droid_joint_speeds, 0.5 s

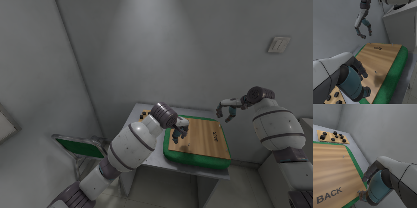R joints 59 33 -6 78 51 -80 -27, 835 -428 906, 0 0 -100, 88 47 1, 30, tips 21 33 153, 30 83 155, 6 83 154. L joints 59 12 -44 106 29 -86 14, 670 -120 906, 0 0 -100, -76 65 0, 29, tips 21 -33 153, 30 -83 154, 6 -83 154. Torso joints 482. Base. Head 0 35. Camera 203 1 1461, 81 0 -58, 0 -100 0

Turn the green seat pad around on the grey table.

[0.02, -0.04, -0.02, -0.21, 0.02, 0.12, -0.17, 0.75, 0.000, 0.000, 0.000, 0.000, 0.000, 0.000, 0.000, 0.000, 0.000, 0.11, -0.13, -0.20, -0.32, 0.03, 0.24, -0.05, 0.75, 0.000, 0.000, 0.000, 0.000, 0.000, 0.000, 0.000, 0.000, 0.000, 0.000, 0.000, 0.000, 0.000, 0.00, 0.00]
